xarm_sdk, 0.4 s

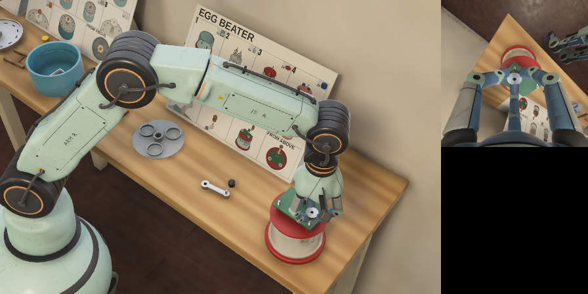R 284 -476 172, -1 -1 -100, -18 98 -1, 20, tips 0 -18 146, 15 9 146, -16 9 146. Base. Camera -356 -758 1170, 50 41 -76, 63 -78 0
arm.set_servo_cartesian([284.0, -475.5, 171.9, -179.3, -0.8, -169.9])
arm.set_gripper_position(118)
arm.move_thumb(0.0, -17.5, 145.5)
arm.move_index(15.1, 8.7, 145.5)
arm.move_middle(-16.3, 9.1, 145.5)
base.move(0.0, 0.0, 0.0)

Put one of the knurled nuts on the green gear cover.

arm.set_servo_cartesian([284.0, -475.4, 147.0, -179.4, -0.8, -163.6])
arm.set_gripper_position(29)
arm.move_thumb(0.0, 2.4, 134.6)
arm.move_index(-8.1, -5.7, 129.7)
arm.move_middle(6.4, -5.0, 130.5)
base.move(-0.1, -0.2, 0.0)
